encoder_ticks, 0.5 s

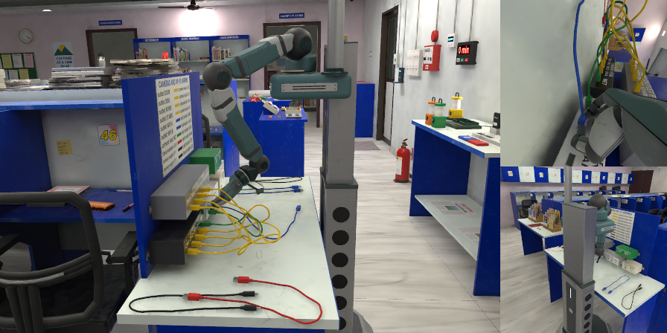R joints -34 101 110 -92 -64, 369 185 46, 77 -13 -62, 17 99 0, 3, tips 20 35 105, 18 61 108, 7 45 63. Torso joints 929. Base. Camera 93 1574 546, 9 -97 -24, -100 -9 -3
1656,3202,3302,1000,1319,3,20,35,105,18,61,108,7,45,63,929,0,0,2048

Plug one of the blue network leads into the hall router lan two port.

1658,3210,3302,992,1317,0,20,53,94,23,38,94,6,45,63,929,0,0,2048
